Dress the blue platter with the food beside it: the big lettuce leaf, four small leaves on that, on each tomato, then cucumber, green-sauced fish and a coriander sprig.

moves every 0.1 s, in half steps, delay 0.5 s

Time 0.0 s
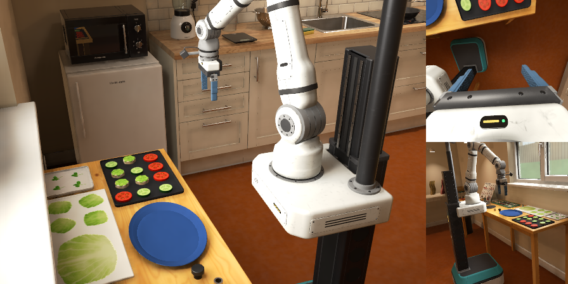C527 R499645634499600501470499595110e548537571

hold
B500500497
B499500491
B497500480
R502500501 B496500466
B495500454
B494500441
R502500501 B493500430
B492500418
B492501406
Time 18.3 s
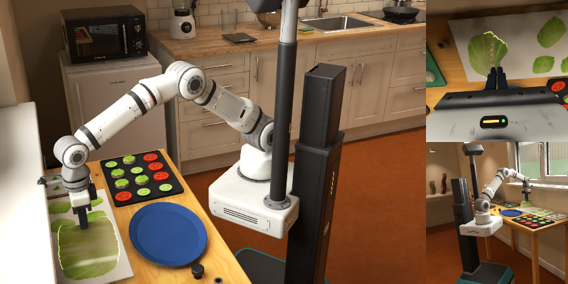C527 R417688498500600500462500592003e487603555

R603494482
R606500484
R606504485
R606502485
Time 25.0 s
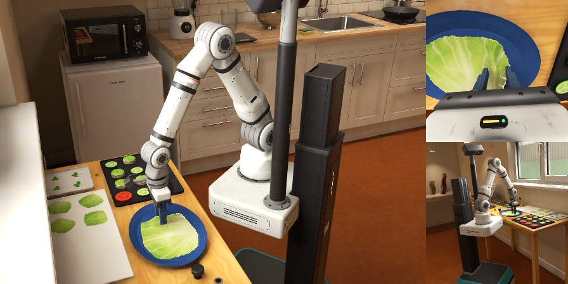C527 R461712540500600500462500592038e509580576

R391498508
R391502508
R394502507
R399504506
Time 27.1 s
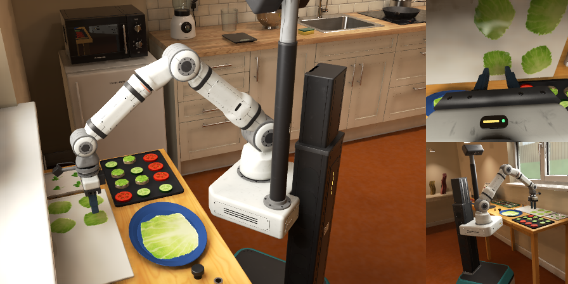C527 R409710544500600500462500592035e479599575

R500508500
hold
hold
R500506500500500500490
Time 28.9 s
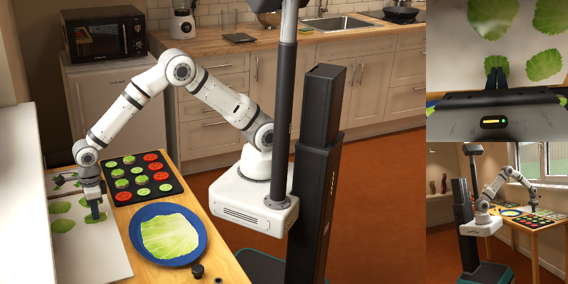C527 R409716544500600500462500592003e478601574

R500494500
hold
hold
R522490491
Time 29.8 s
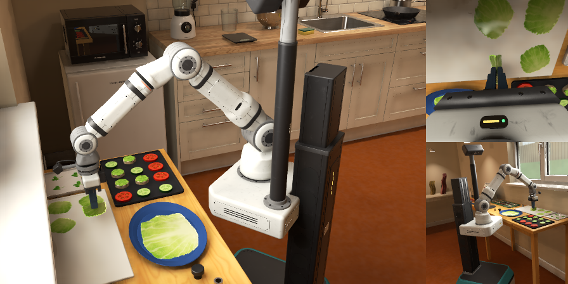C527 R409706544500600499462500592003e482596576

R603498460501500498500
R602500461
R603500460
R601498459500500500500
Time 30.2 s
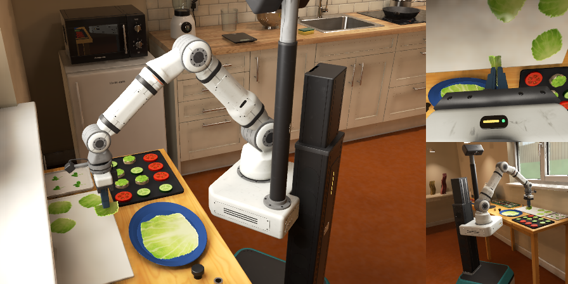C527 R425701538499600499462500592003e494588574

R601500459
R600500460
R600506460
R597516463
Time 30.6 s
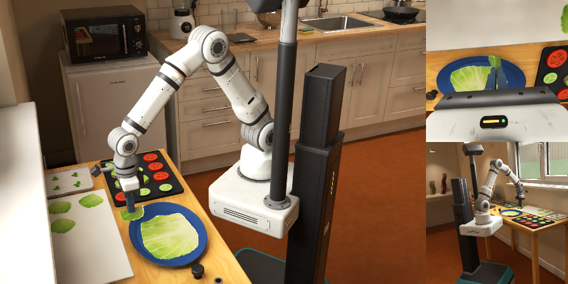C527 R446701529500600500462500592003e505582572

R578540469
R555562478
R529568487
R511558496
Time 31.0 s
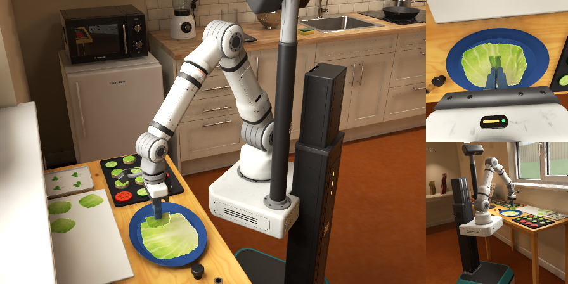C527 R467701521499600500462500592003e516579570

R500538500
R500522500
R500510500
hold
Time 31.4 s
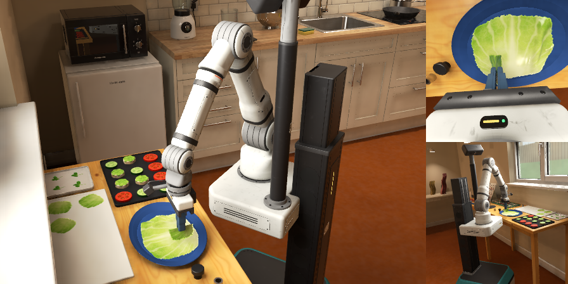C527 R482710515500600500462500592003e517582563

hold
hold
R500502500500500500534
hold
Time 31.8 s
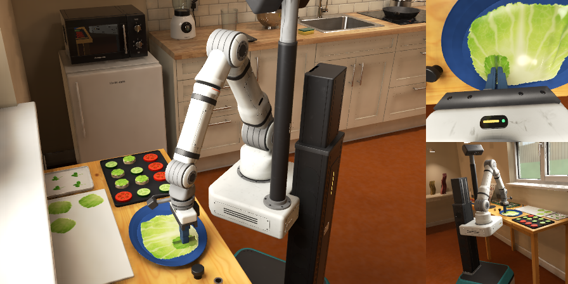C527 R482717514500600500462500592003e515584560

hold
hold
hold
hold
hold
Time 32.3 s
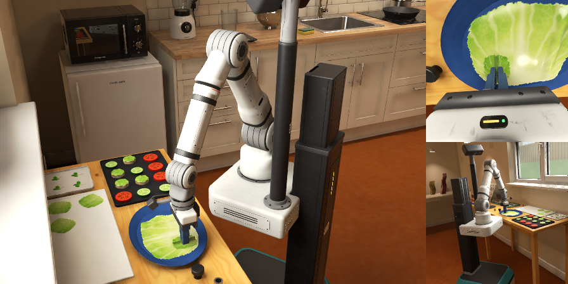C527 R482717514500600500462500592013e515584560

hold
hold
hold
R500480500
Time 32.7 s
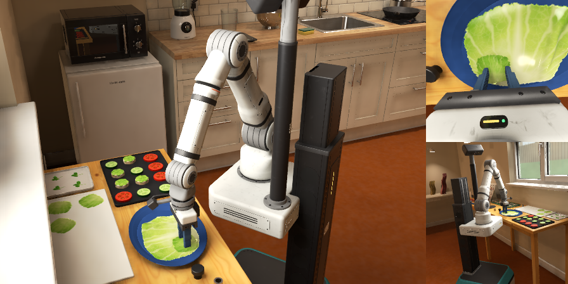C527 R482717514500600500462500592037e515584560

R497454501
R489428508500498500500
R474418516500494500500
R448432532500492500500
R427458548500490500500
R412484557500488500500
R408494559500488500500
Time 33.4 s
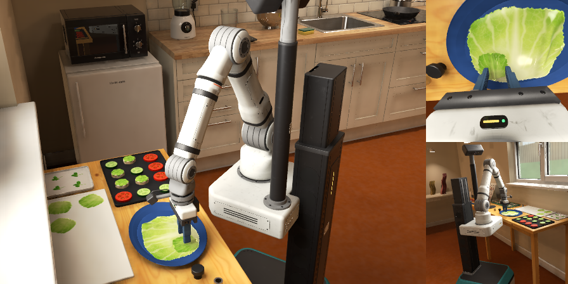C527 R481709515500600500461500592037e518580565

R408500559502488501500
R408500559502488501500
R408502559502488501500
R408502559500490500500
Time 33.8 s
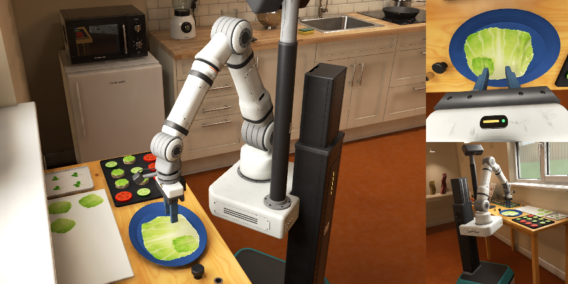C527 R468699524500600499455501589037e516578574

R408500559500490500500
R408500559500488500500
R405500560502488501500
R408500559502488501500
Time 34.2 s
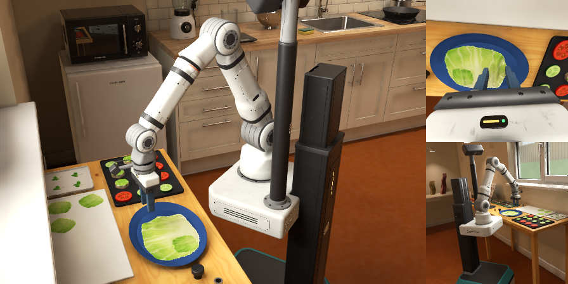C527 R449699536500600500447500585037e507580577

R408500559502488501500
R408500559499488502500
R411502558499490502500
R415504554500490500500
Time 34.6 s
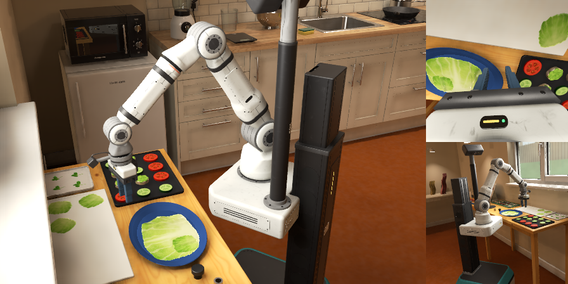C527 R429699549501600500441501581037e497584581

R431510544502488501500
R448518532502488501500
R473520518
R489518508
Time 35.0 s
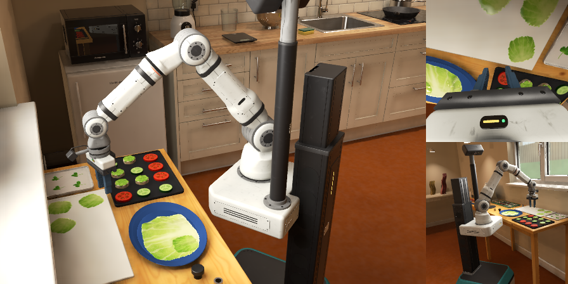C527 R410699561500600499434501575037e486590585

R497510501499500502500
hold
R501500498
hold
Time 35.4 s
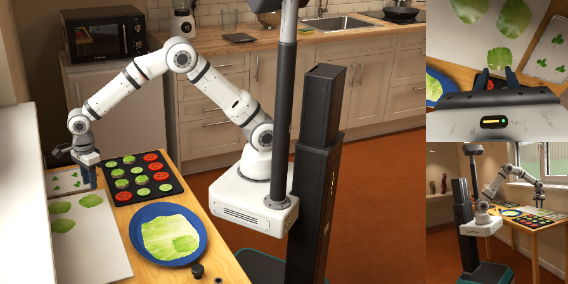C527 R399702568501600500429500570037e478597587

hold
hold
R500520500
R498544499
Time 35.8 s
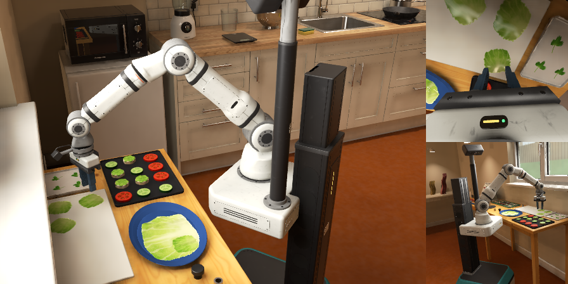C527 R399704568500600500429500570037e477597587

R498558499
R501554498
R501540498
R500526500
hold
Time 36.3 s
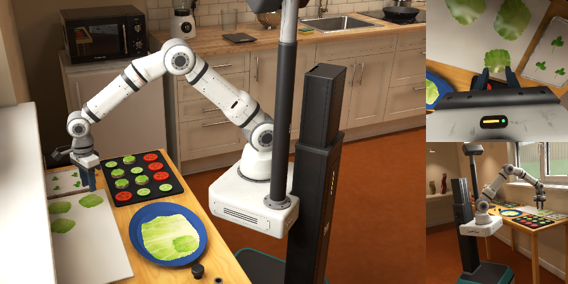C527 R399708568500600500429500570037e476599587

R502502501500500500490
R502504501500500500490
R502506501500500500490
R500506500501500498490
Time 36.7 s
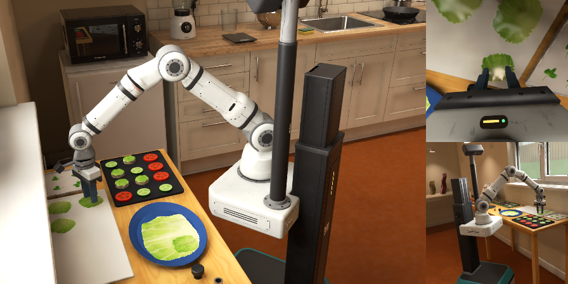C527 R399716568500600500429500570037e472603586

R500506500501500498490
R500506500500500500490
R502506501500500500491
R502506501501500498494
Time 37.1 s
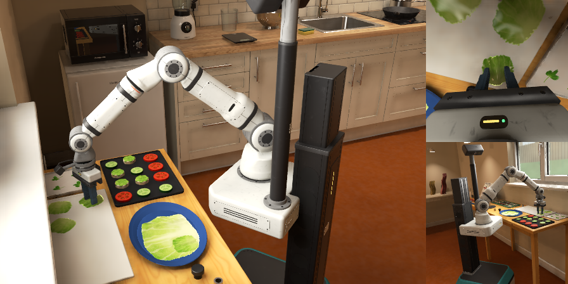C527 R399717568499600500429500570027e472603586

R502502501
R500492500
R499476502500500500500
R499458502
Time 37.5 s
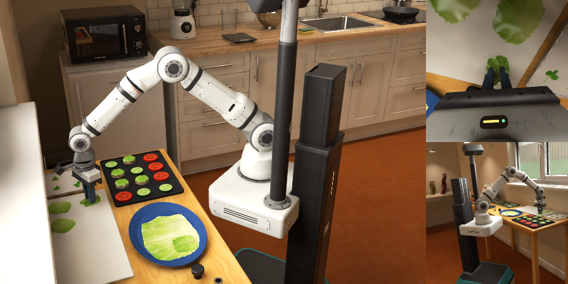C527 R399717568499600500429500570009e472603586

R500450500
R501460498
R500474500
R500486500
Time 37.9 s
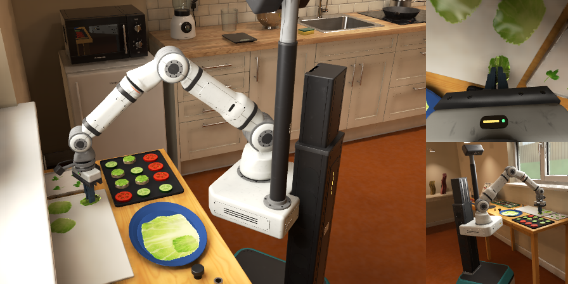C527 R399715568500600500429500570004e473602586

hold
hold
hold
R521492493500506500500
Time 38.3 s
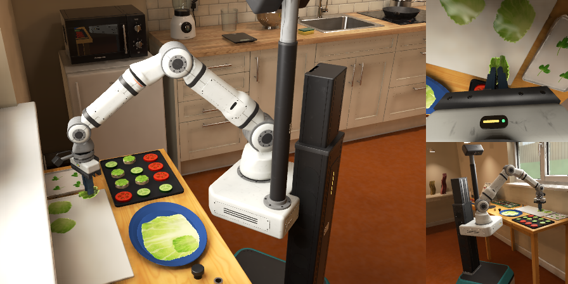C527 R399707568500600500429500570004e476599587

R546482483500510500500
R575474470500514500500
R591476465500514500500
R600482460500514500500
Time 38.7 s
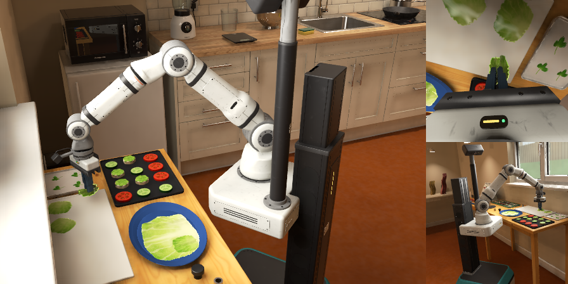C527 R399706568500600500429500570004e476598587

R603490460500514500500
R603496460500514500500
R603500460500514500500
R603500460501514498500
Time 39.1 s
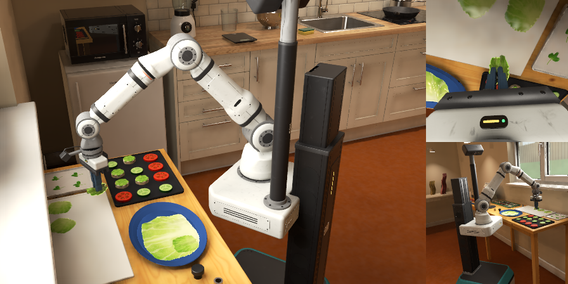C527 R412702563500600500435500576004e486590585

R603500460501514498500
R603498460500514500500
R603500460498514499500
R600506460499512497500
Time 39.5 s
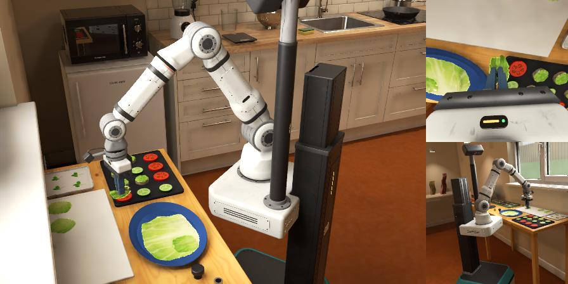C527 R433701554499600500443500582004e499582583

R595516462499512497500
R579538468500514500500
R556562477500514500500
R529568487
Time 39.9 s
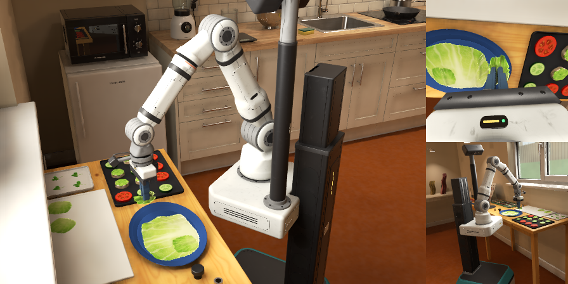C527 R455701545499600500452499588004e511577582

R511558496
R502538501
R500524500
R500510500
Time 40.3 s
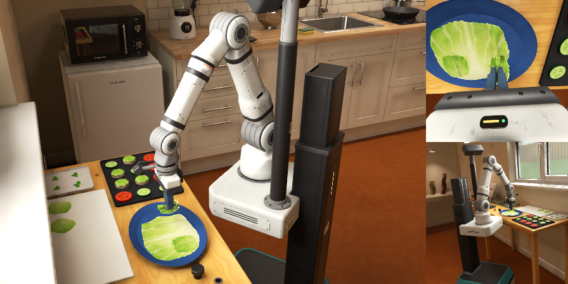C527 R471708539499600500461499592004e515577577

hold
hold
hold
R500502500500500500533
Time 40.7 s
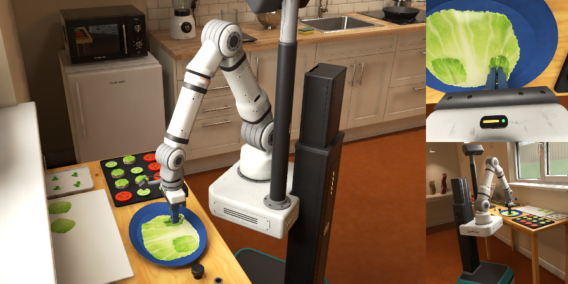C527 R472717538500600500462500592004e510580572

hold
hold
hold
hold
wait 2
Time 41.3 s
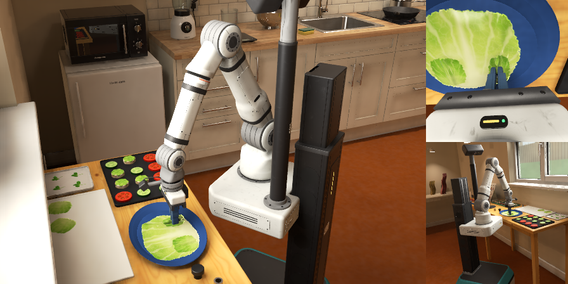C527 R472717538500600500462500592012e510580572

hold
R500480500
R497456501
R487428503499502502500
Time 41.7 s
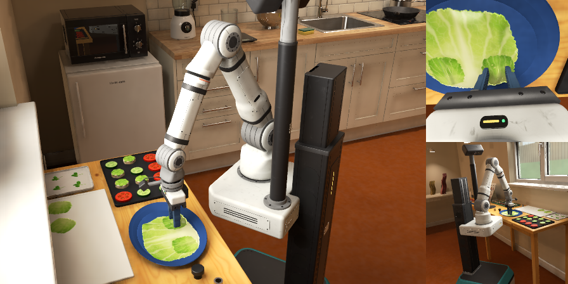C527 R472717538500600500462500592036e510580572

R470416505498504504500
R440432513499506506500
R413458517499508506500
R394484519499508506500
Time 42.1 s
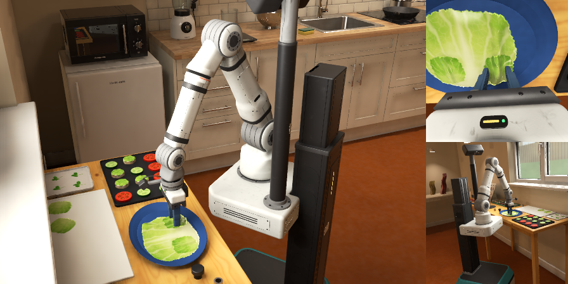C527 R472713538500600500462500592037e513578575

R392494520498508508500
R393500523498508508500
R391502522498508508500
R389502521497508510500
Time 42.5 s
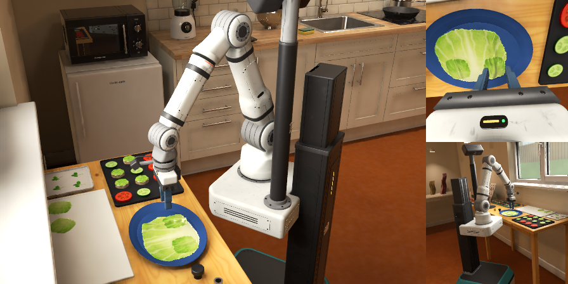C527 R461700541496600499465500594037e516575581

R391500522497508510500
R391500522497508510500
R391500522500508509500
R391502522500508509500
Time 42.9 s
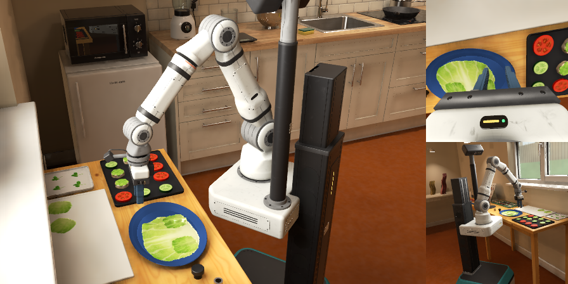C527 R439699545491600498471500596037e506580581

R392500520497508510500
R392500520497508510500
R391500522497508510500
R395502522498508508500
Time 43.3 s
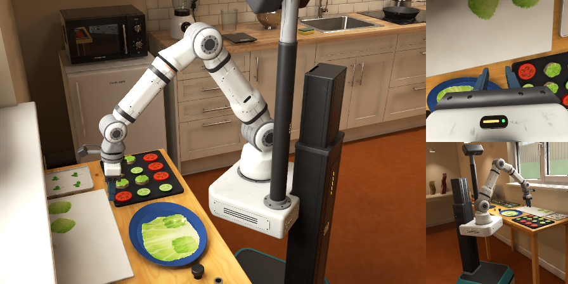C527 R416699550485599497476499597037e494586581

R402504518498508508500
R419510515497508510500
R438518512497506510500
R467520508499504506500
